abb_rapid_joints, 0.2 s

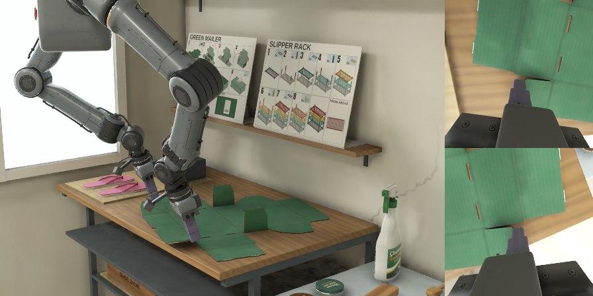R joints 49 33 -122 97 -16 -52 121, 290 -148 42, 31 3 -95, 15 -99 2, 0. L joints -37 16 -14 104 8 -49 23, 227 258 43, 30 6 -95, 16 -99 -1, 0. Torso joints 682. Base. Camera -10 -1869 695, 21 95 -23, 98 -22 0
T_ROB_R: MoveAbsJ [48.7,33.0,-122.1,97.4,-15.9,-51.7,121.1], vmax, fine, tool0;
T_ROB_R: g_MoveTo 0.0;
T_ROB_L: MoveAbsJ [-37.3,15.7,-13.6,104.1,8.3,-48.7,22.6], vmax, fine, tool0;
T_ROB_L: g_MoveTo 0.0;
Set_torso [681.9];
Set_base [0.0,0.0,0.0];

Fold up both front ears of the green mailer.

T_ROB_R: MoveAbsJ [48.7,32.9,-119.2,101.0,-20.3,-54.4,123.5], vmax, fine, tool0;
T_ROB_L: MoveAbsJ [-37.9,15.6,-15.9,108.1,11.5,-51.7,21.0], vmax, fine, tool0;
T_ROB_L: g_MoveTo 0.4;
